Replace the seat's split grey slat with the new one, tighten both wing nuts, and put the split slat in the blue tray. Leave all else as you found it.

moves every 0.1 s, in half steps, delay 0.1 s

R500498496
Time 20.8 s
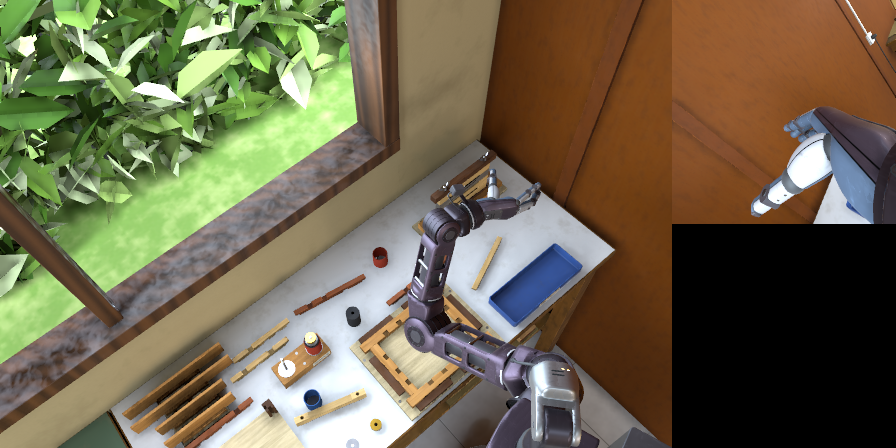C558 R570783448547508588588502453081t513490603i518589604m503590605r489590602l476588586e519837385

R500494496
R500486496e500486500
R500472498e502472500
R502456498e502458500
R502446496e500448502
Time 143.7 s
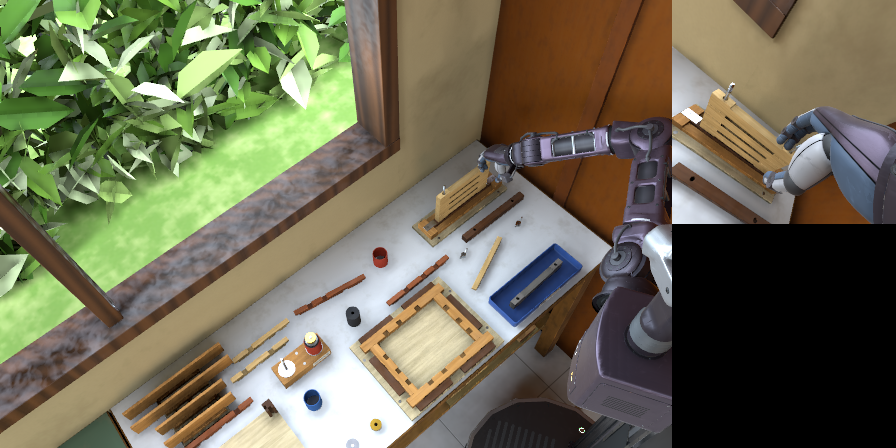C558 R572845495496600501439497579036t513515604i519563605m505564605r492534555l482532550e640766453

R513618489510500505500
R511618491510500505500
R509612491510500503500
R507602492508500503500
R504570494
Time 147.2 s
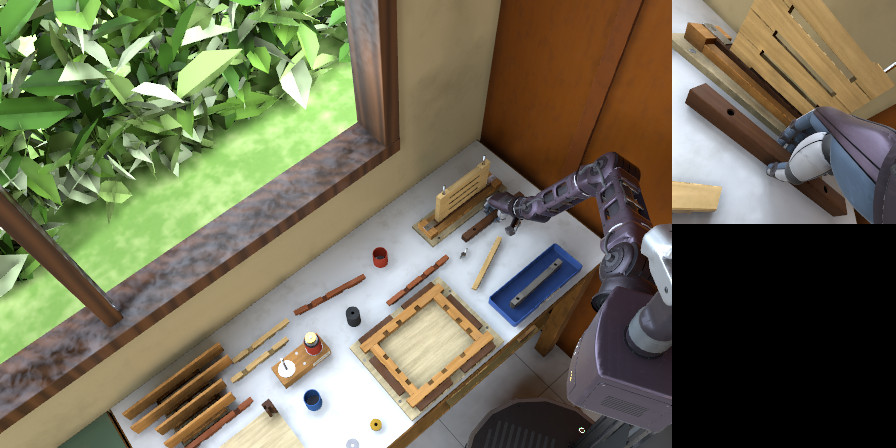C558 R577890492491599511441486579017t513525606i519554604m503554604r492534555l482532550e626794453

hold
Rt499513497
Rt498513497
hold
R498482498
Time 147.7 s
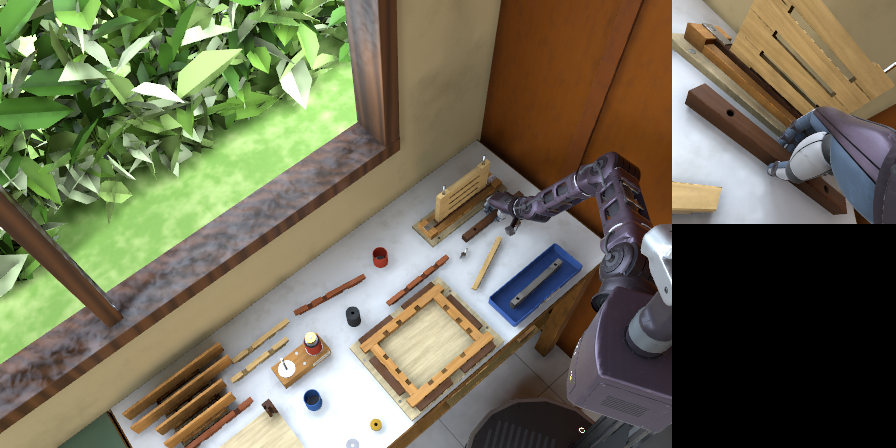C558 R577890492491599511441486579016t512526606i518554604m504554603r492534555l482532550e626793453

R498450498
R498418500
R496400500500500498500
R492394502498500496500
R488390503494500496500
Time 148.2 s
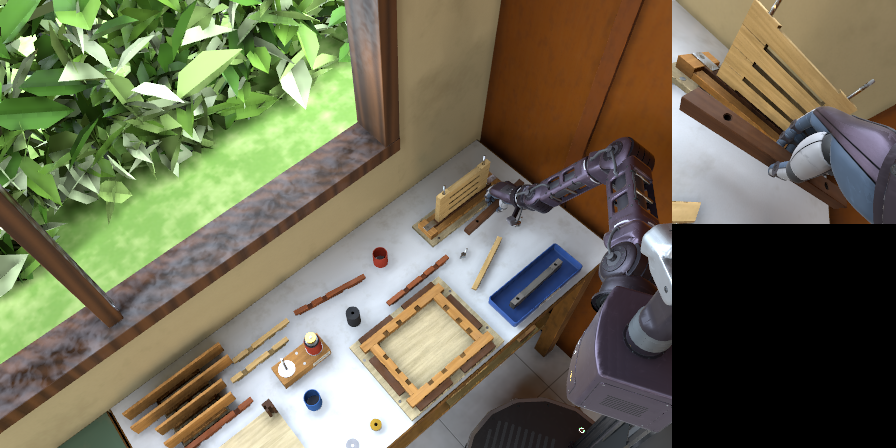C558 R576873493493599511441487579016t511525606i518553604m504555603r492534555l482532550e633780455

R486390505494500496500
R486388505494500496500
R482392507494500494500
R475396510494500494500
R455414519494500494500
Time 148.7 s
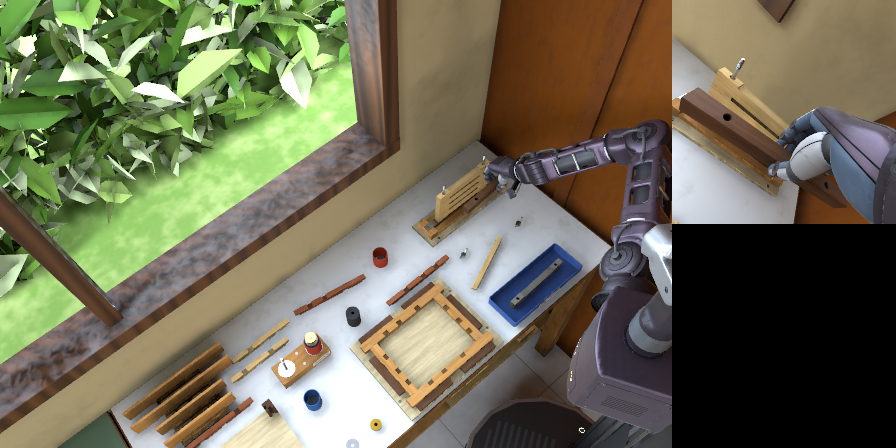C558 R572847495496600506441493580016t511525606i518553604m504555603r492534555l482532550e640767453

R436444526494500496500
R422472533494500496500
R416490535494500496500
R432496528
R461498514
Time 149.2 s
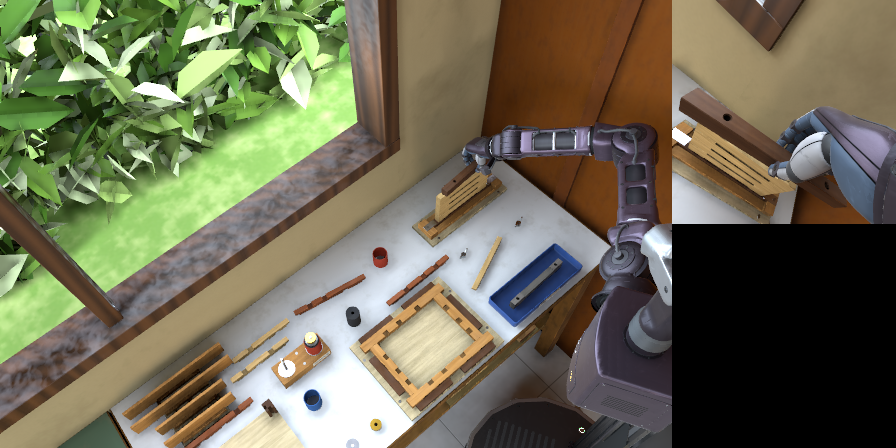C558 R557840501499600501441499581016t511526606i518553604m504555603r492534555l482532550e632773455

hold
hold
hold
hold
hold
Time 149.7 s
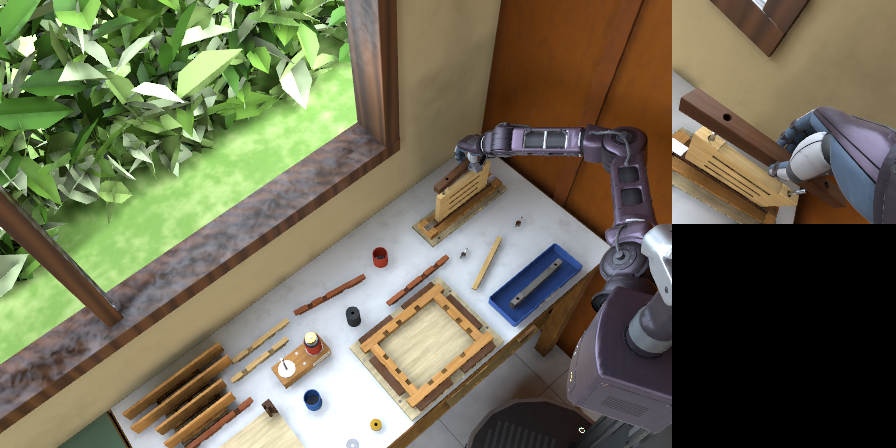C558 R555839503499600501441499581016t511526606i518553604m504555603r492534555l482532550e628776456

R500500496
hold
R502500496
hold
hold
hold
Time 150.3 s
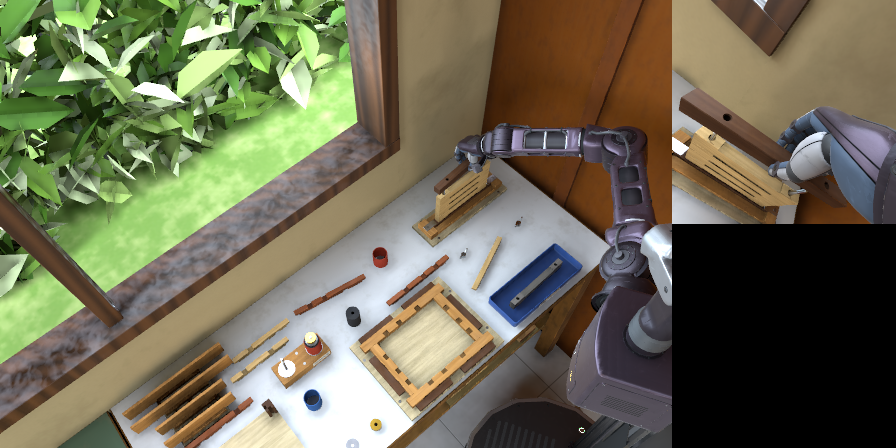C558 R555840503499600501441499581016t511526606i518553604m504555603r492534555l482532550e628776456

R496502496500508502500
R496504496502514502500
R496506494502512502500
R498506496
R500510498
R500514498
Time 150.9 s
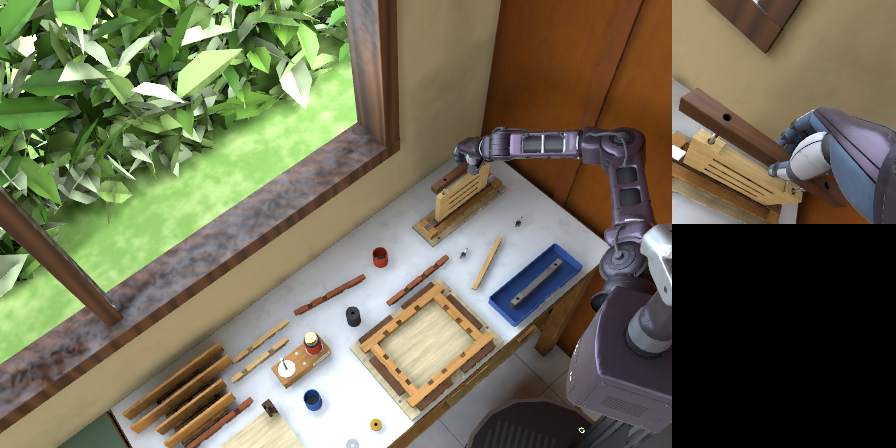C558 R554841502498600502446497584016t511526606i518553604m504555603r492534555l482532550e627777456

R500514498
R498516496
R500526496
R500538496
R500540498
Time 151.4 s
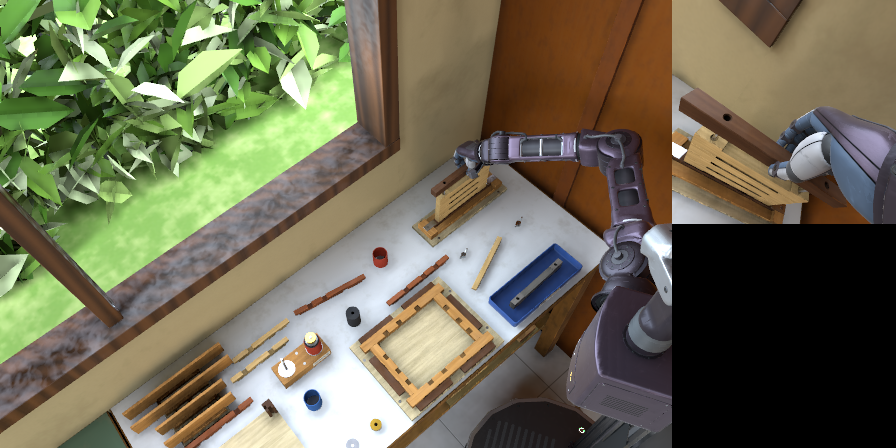C558 R554846502498600502446497584016t511526606i518553604m504555603r492534555l482532550e626780456

R500532498
R500518498
hold
hold
hold
